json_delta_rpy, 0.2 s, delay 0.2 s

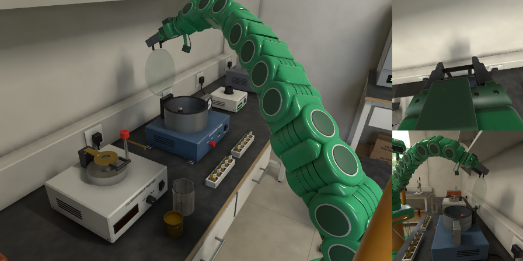R 945 294 417, 61 61 -51, 71 -70 0, 66. Camera -209 438 653, 84 -24 -49, -26 -97 2

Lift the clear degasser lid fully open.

{"arm": {"grip": 0.62}}
